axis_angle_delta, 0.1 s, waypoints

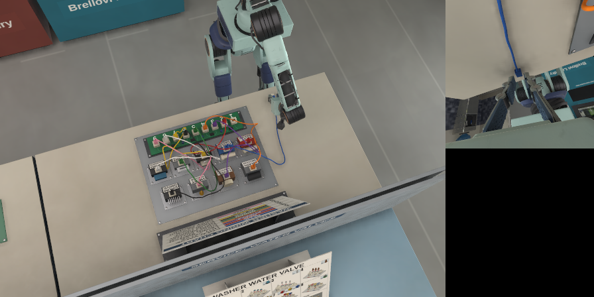R 335 4 39, -64 13 -76, -20 -98 0, 24. Base. Camera 1027 -538 1550, -34 15 -93, 34 94 3

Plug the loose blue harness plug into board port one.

position: 0.0 -0.1 -0.6; rotation: -0.62 -0.73 -0.30 0.1
base: 0.0 0.0 0.0
